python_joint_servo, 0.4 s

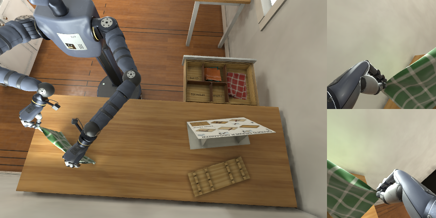R joints 113 20 -118 106 48 -100 123, 605 -142 398, 39 -28 -87, 70 -52 48, 0, tips 15 38 125, 20 52 126, 4 51 125, -13 47 122, -28 49 109. L joints 86 30 -85 64 92 -25 -7, 775 97 398, 40 -29 -87, -70 52 -49, 0, tips 14 -39 125, 22 -51 126, 4 -51 126, -12 -47 122, -28 -49 109. Torso joints 743. Base. Camera 746 539 1202, -30 0 -95, -3 100 1
right.servo_j([1.965, 0.342, -2.066, 1.853, 0.846, -1.740, 2.141])
right.gripper.move(0.000)
right.move_thumb(0.015, 0.038, 0.125)
right.move_index(0.020, 0.052, 0.126)
right.move_middle(0.004, 0.051, 0.125)
right.move_ring(-0.013, 0.047, 0.122)
right.move_little(-0.028, 0.049, 0.109)
left.servo_j([1.507, 0.527, -1.484, 1.117, 1.601, -0.443, -0.120])
left.gripper.move(0.000)
left.move_thumb(0.014, -0.039, 0.125)
left.move_index(0.022, -0.051, 0.126)
left.move_middle(0.004, -0.051, 0.126)
left.move_ring(-0.012, -0.047, 0.122)
left.move_little(-0.028, -0.049, 0.109)
torso.move(0.743)
base.move(0.000, 0.000, 0.000)

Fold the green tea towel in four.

right.servo_j([1.966, 0.273, -2.042, 1.934, 0.910, -1.840, 2.243])
right.move_thumb(0.017, 0.056, 0.118)
right.move_index(0.020, 0.041, 0.122)
right.move_middle(0.004, 0.046, 0.123)
left.servo_j([1.509, 0.688, -1.518, 1.341, 1.491, -0.419, 0.030])
left.move_thumb(0.016, -0.058, 0.118)
left.move_index(0.020, -0.040, 0.122)
left.move_middle(0.004, -0.046, 0.123)
left.move_ring(-0.012, -0.048, 0.122)
torso.move(0.744)
